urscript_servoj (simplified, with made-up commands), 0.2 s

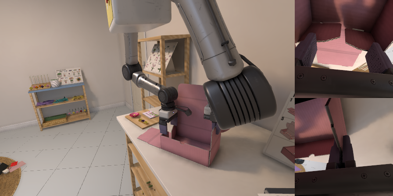R joints 7 32 -58 106 22 -82 21, 279 -151 940, 1 -1 -100, 60 -80 1, 2. L joints -4 19 -69 99 3 -79 17, 141 33 888, 1 -1 -100, -80 -60 0, 94. Torso joints 654. Base. Camera -136 -646 1293, 23 92 -31, 96 -27 -7
right: servoj([0.1227, 0.5638, -1.0116, 1.8529, 0.3905, -1.4385, 0.3645])
right: rq_move(249)
left: servoj([-0.0667, 0.3317, -1.1993, 1.7285, 0.0545, -1.3846, 0.2886])
left: rq_move(1)
set_torso([0.654])
set_base([0.000, 0.000, 0.0000])

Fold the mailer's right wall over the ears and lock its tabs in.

right: servoj([0.1206, 0.5612, -1.0115, 1.8523, 0.3976, -1.4348, 0.3634])
right: rq_move(211)
left: servoj([-0.0680, 0.3338, -1.2007, 1.7082, 0.0525, -1.3722, 0.2881])
left: rq_move(0)
set_base([0.000, 0.000, 0.0002])
